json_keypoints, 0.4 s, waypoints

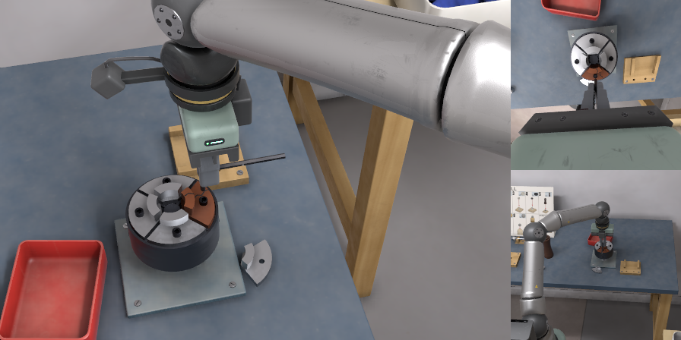R 559 -250 156, 0 0 -100, -2 -100 0, 4. Camera 638 256 768, -16 -62 -77, -97 24 1
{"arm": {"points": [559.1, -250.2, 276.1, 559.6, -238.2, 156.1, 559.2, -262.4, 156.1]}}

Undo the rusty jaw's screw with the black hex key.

{"arm": {"points": [560.1, -250.0, 256.7, 560.4, -240.0, 136.6, 560.1, -260.3, 136.7]}}
